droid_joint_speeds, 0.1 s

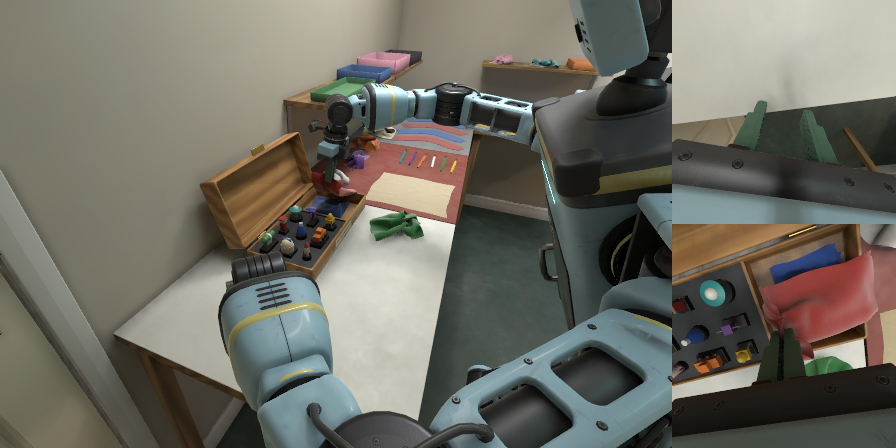R joints 116 33 -96 64 89 -81 34, 657 -282 939, 11 -1 -99, -6 -100 1, 3. L joints 101 51 -89 97 80 -82 -65, 514 296 847, 0 1 -100, -93 36 0, 40. Torso joints 424. Base. Camera 295 573 1374, 31 -78 -55, -92 -38 3

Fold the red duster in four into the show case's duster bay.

[-0.08, -0.06, 0.03, -0.08, 0.01, 0.07, -0.17, 0.96, 0.00, 0.00, 0.00, 0.00, 0.00, 0.00, 0.00, 0.64, 0.000, 0.000, 0.000, 0.00]
